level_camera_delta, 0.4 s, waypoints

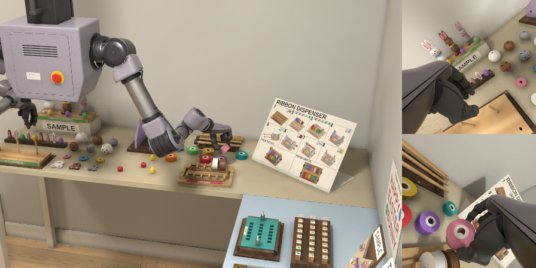R 105 942 2012, 36 93 -5, 67 -22 71, 31, tips 14 14 124, 23 76 125, 5 45 63, -12 43 56, -28 40 51. L -758 874 2105, 0 100 0, -21 0 -98, 20, tips 15 -30 125, 22 -65 126, 5 -64 125, -11 -40 67, -27 -37 59. Base. Camera 1849, 0 40 92, 100 0 0

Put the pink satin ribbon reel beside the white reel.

R464482485473471469485t506535490i497466488m500500500r500499500l500500500 L500500500500500500501t500500500i500501500m500500500r500499500l500500500 B500500500
